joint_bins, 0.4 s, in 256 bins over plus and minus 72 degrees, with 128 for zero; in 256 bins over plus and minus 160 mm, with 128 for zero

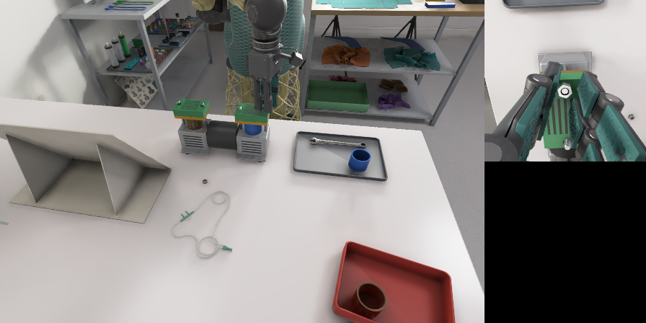R joints 136 6 44 88 144 65 162, 761 71 184, 1 0 -100, 92 -39 0, 20. Torso joints 434. Base. Camera 1402 114 603, -69 -13 -71, -13 99 -5

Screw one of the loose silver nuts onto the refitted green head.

122 134 138 128 116 134 86 46 128 128 128 128
